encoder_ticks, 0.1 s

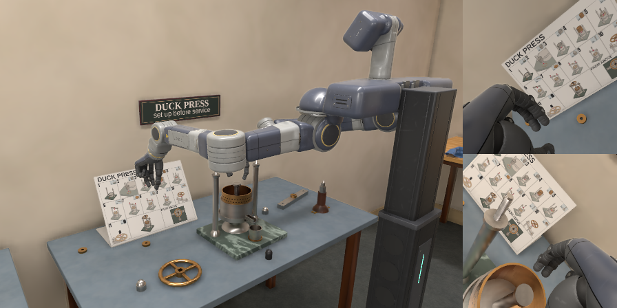R joints -4 74 -84 78 38 -74 65, 506 148 260, 3 1 -100, 94 34 3, 51, tips 15 14 124, 24 79 125, 7 80 126, -10 40 66, -21 40 59. L joints 80 87 -92 76 88 -51 -1, 531 504 294, 0 1 -100, -100 -5 0, 23, tips 15 -28 124, 24 -66 125, 7 -66 125, -10 -40 66, -22 -39 59. Torso joints 650. Base. Camera -512 1008 740, 74 -61 -28, -63 -78 2
2000,2891,1093,2938,2484,1202,2791,51,15,14,124,24,79,125,7,80,126,-10,40,66,-21,40,59,2954,3037,1007,2907,3045,1470,2035,23,15,-28,124,24,-66,125,7,-66,125,-10,-40,66,-22,-39,59,650,0,0,2048

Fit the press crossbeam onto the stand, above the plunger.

2000,2891,1094,2938,2484,1202,2791,72,15,-1,125,22,93,126,6,93,127,-11,41,91,-20,37,73,2954,3037,1007,2907,3046,1470,2035,23,15,-27,124,24,-66,125,7,-66,125,-10,-40,65,-21,-39,59,650,0,0,2048
